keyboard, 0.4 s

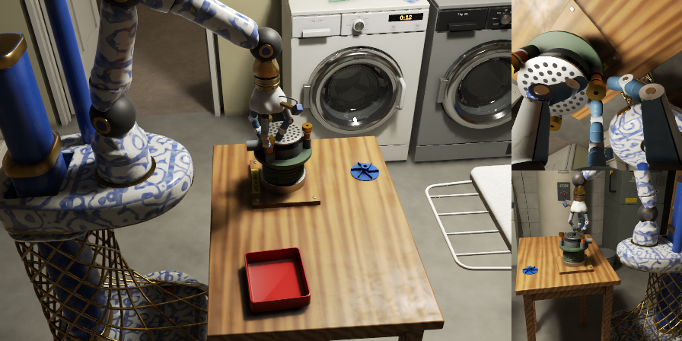R -1 792 1170, 0 100 0, -95 0 -32, 31, tips 0 -23 147, 21 12 146, -20 12 147. Base. Camera 1784, -3 61 79, 100 4 0

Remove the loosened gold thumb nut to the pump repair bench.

> x22 thumb 0 4 0 index -5 -3 -1 middle 3 -1 -1
